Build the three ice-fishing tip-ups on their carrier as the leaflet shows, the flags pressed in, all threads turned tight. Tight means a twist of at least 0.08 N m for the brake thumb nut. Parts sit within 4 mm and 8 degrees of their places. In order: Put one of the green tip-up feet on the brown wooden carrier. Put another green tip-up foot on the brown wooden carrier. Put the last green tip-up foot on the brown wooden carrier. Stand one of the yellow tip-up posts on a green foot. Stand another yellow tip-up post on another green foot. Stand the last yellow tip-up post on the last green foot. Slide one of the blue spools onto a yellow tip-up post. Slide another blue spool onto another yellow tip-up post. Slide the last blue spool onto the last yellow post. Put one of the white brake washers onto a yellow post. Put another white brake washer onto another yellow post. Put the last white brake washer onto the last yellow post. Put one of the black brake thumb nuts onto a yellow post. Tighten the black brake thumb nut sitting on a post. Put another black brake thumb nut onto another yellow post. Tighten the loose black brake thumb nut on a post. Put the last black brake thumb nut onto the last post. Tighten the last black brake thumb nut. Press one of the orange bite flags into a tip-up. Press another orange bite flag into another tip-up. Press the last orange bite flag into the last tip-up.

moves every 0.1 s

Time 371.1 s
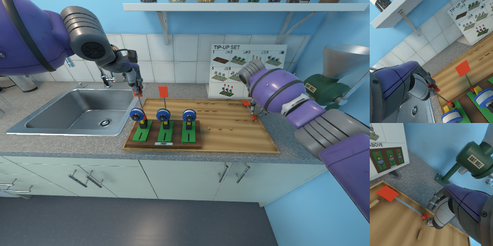C544 R591591366500600500600500497022t515528624i523566626m506566626r490540566e583549293 L460556355498600507495507400000t516458623i524448625m507448625r490457556e402505278 E502544

hold
hold
R500508499
R499515499t500502501i500496500m500496500
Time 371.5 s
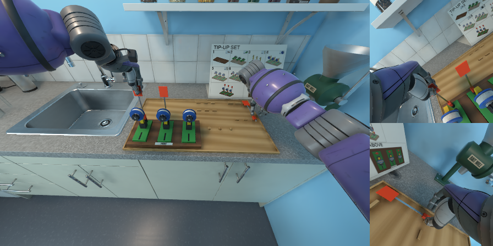C544 R591592366500600500600500497022t515528624i523566626m506566626r490540566e583549293 L460556355498600507495507400000t516458623i524448625m507448625r490457556e402505278 E502544

R499516500t500504501i500494500m500494500
R500512500t500505500i500494500m500494500
R500507500t500507499i500494499m500494499
R500502500t500506499i500494499m500494499
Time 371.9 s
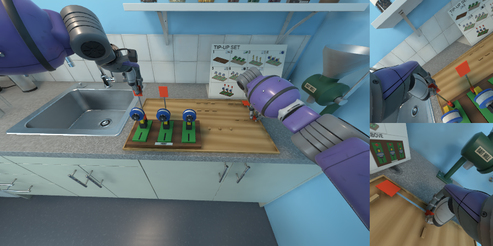C544 R591597365500600500600500497011t515533625i523559626m506559626r490540566e583552292 L460556355498600507495507400000t516458623i524448625m507448625r490457556e402505278 E502544

Rt500501500i500498500m500499500
Rt501507498i499497499m500495498r500500499
Rt502515495i499494498m500492496r500500497
Rt503520492i498491496m499489494
